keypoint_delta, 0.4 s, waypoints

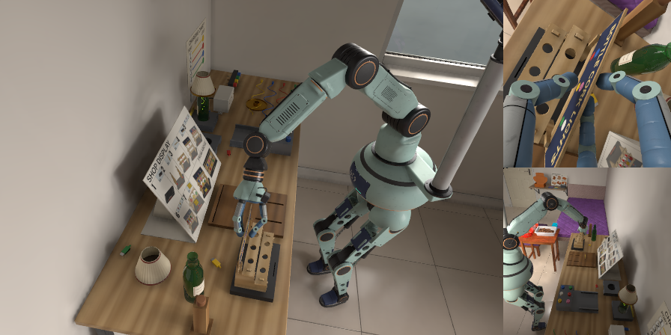R 49 793 619, -9 77 -64, -99 0 14, 23, tips 0 -20 147, 16 10 146, -16 10 147. Base. Camera 971, 6 66 75, 100 -9 0

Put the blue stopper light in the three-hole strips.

R503457519504500499495500501t500499499i500500501m500500500 B500500500
